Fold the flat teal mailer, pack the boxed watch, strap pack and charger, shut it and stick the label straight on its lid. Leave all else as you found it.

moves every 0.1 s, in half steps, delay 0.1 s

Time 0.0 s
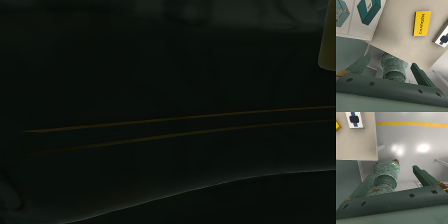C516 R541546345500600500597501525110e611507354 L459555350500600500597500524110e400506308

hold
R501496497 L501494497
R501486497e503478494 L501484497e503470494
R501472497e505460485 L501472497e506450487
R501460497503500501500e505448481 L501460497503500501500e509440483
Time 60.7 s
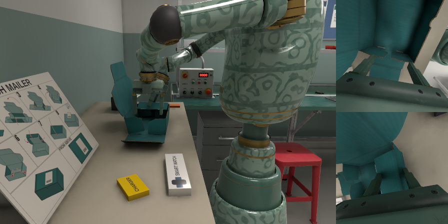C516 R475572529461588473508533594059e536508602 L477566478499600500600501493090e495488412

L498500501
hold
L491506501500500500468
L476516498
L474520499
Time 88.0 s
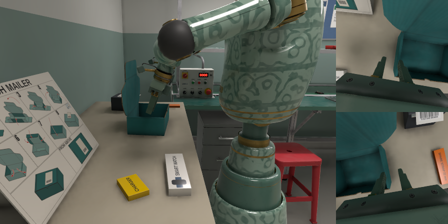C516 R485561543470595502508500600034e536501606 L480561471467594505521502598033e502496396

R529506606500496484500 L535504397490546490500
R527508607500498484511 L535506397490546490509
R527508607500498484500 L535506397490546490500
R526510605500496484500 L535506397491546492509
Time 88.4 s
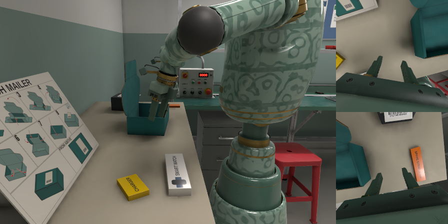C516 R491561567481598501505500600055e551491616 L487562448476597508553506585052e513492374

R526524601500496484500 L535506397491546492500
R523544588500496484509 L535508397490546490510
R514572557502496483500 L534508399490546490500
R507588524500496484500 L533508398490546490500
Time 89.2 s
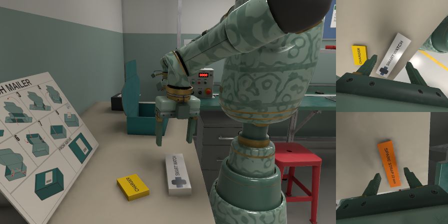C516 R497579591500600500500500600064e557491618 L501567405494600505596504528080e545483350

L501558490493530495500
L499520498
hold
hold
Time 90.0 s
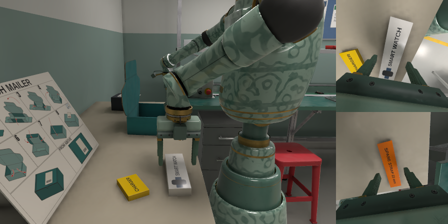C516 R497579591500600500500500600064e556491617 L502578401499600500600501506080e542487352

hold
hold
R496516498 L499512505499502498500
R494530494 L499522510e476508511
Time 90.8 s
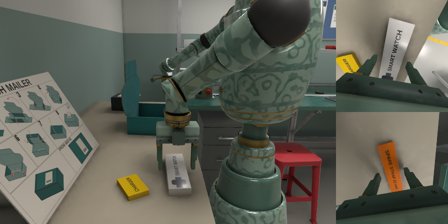C516 R496586590501600500500500600064e554495616 L502583402500600500600500505080e539488353

hold
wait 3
L502500499
hold
hold
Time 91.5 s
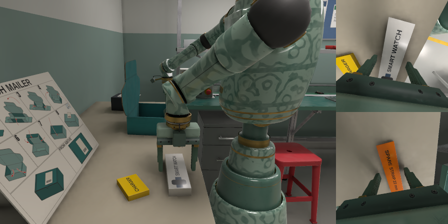C516 R496586590500600500500500600064e554495616 L502584402500600500600500505080e539489354

L500514500
L500526500500500500473
L500518500
hold
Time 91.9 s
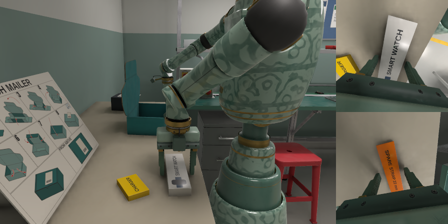C516 R496586590500600500500500600064e554495616 L502587402500600500600500505057e538490354

hold
L500498500
L500482500
L500458500
L501426502500502500500
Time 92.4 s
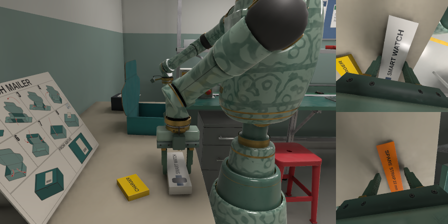C516 R496586590500600500500500600064e554495616 L502584402500600500600500505055e538490354

L501402502
L498394508502502499500
L494402522502504499500
L488434555
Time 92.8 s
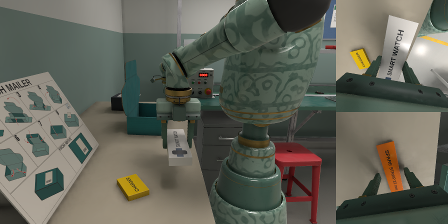C516 R496586590500600500500500600064e554495616 L502564403500600500600500503055e544482350

L481468587499504498500
L478490603e404510553
L478500605500502500500e404510562
L479504607501504502500
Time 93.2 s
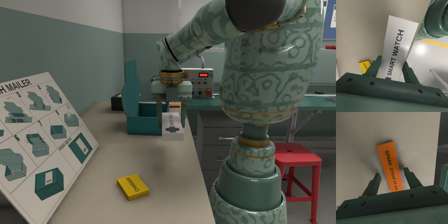C516 R496586590500600500500500600064e554495616 L498558422500600500600500501055e530482357

L479506604
L478504605500502500500
L478502605500504500500
L478502605
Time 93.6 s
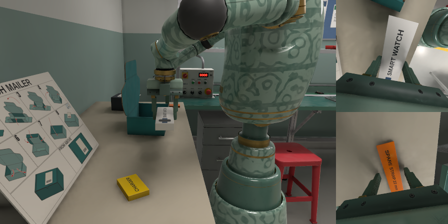C516 R496586590500600500500500600064e554495616 L493559445501600499600499499055e511485374

L479504604501502502500
L479504604501504502500
L478504605
L478502605503502501500
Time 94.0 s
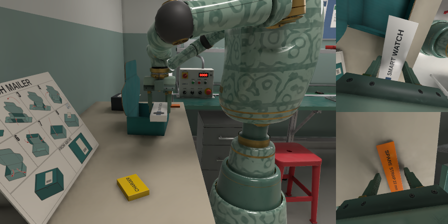C516 R496586590500600500500500600064e554495616 L488560468500600499600500496055e499488396

L478502605503502501500
L477504604501504502500
L478504603501504502500
L478504605
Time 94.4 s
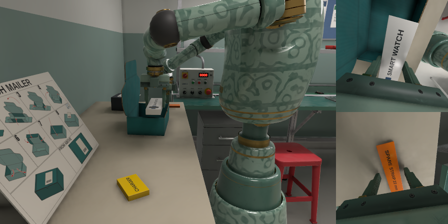C516 R496586590500600500500500600064e554495616 L484561491500600499600500494055e495490418

L480504597503502501500
L487500558
L495500519
hold
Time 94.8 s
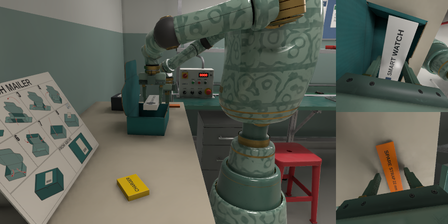C516 R496586590500600500500500600064e554495616 L481562507501600500600499493055e497492438

hold
hold
hold
R499504498 L499512498500504500500
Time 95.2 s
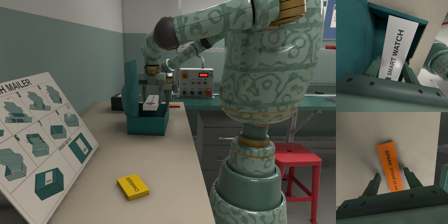C516 R496586590500600500500500600064e554495616 L480562507500600500600500493055e497492438

R498506497500500500473 L498530497
R501506497 L499554498500502500500
R502498499 L500574500
R502480499 L502580499
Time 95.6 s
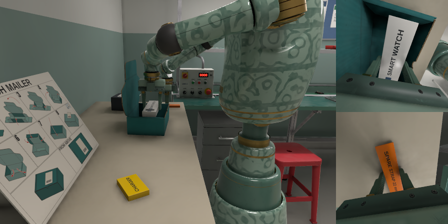C516 R496587590500600500500500600039e553496615 L480571507500600500600500491055e498496439

R500458500501496502500 L502576499
R500428500500482500500 L502556499
R499402498500466500500 L501534497499502503512
R499394491500456500500 L500514500
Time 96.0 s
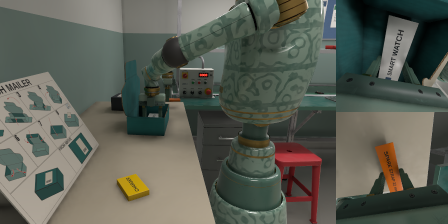C516 R496576590500600500491500600039e555492617 L480586507500600500600500491055e503506442

R498402476499452498500 L500494500500500500500
R495440443499452498500 L500452500
R488480410500452500500e453516483 L499410498
R479502395502454499500 L500388500
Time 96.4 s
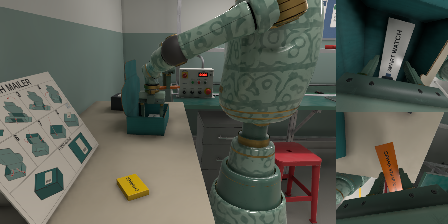C516 R495559581500600500457500590039e556486619 L480580507500600500600500490067e502505442

R471506394501456497500 L500392493500498500500e472432475
R472508396499458498500 L500432456500494500500e475450445
R474506395498458501500 L499472415499490498503
R475502392498458501500 L499490394501488497500
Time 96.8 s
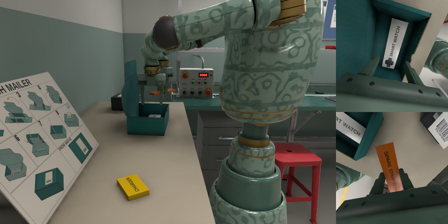C516 R489561559501600500430500571039e541494611 L480562501499600500600501493067e496492434

R479502392500458500500 L500494392501486497500
R482502393500458500500 L500494392499486498500
R480502394500458500500 L501494393497486499500
R482502393500458500500 L501494393499486498500
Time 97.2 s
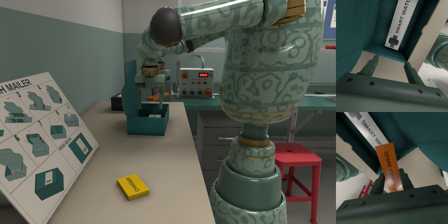C516 R484562535501600500411500545039e525500597 L479560478500600501600500503070e496489411

R482502393498460501500 L500494392499488498500
R482502393498460501500 L500496392500488500500
R483502402500462500500 L501496393500486500503
R490500439501476502500 L499498394499486498500
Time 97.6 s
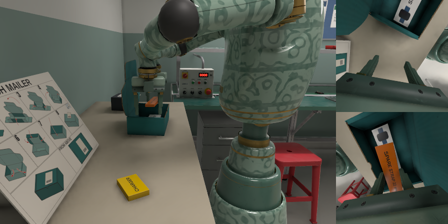C516 R480563512501600500401501516039e513504579 L479560455500600501599500512070e502487390

R497498479499492503500 L497500395499488498500
L497502398497488499500
L495504399498486501500
L493506396500486500500
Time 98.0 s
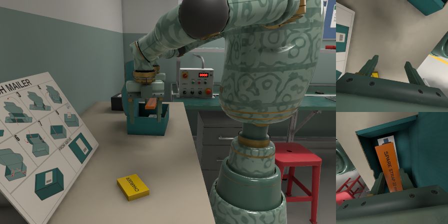C516 R479562507500600501400500509039e510505572 L478560432500600500598500522073e512485373

L492506394500488500503
L491506397500488500500
L491506397497486499500
L491506397497486499500
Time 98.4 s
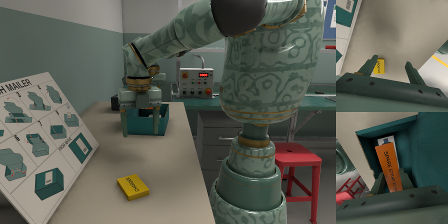C516 R479562506500600500400500509039e510505572 L476561409500600501595500532076e524484362

L489508398500488500500
L491522404500486500500
L492540414498484501503
L496566445498486501500
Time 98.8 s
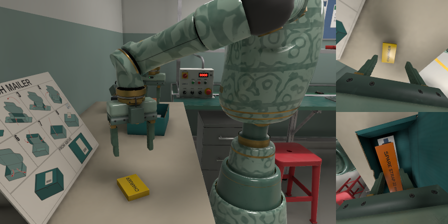C516 R480562506500600500400500509039e510505572 L474565388501600500591499542077e533484356

L499582478498488501500
L501558497
L501520502
hold
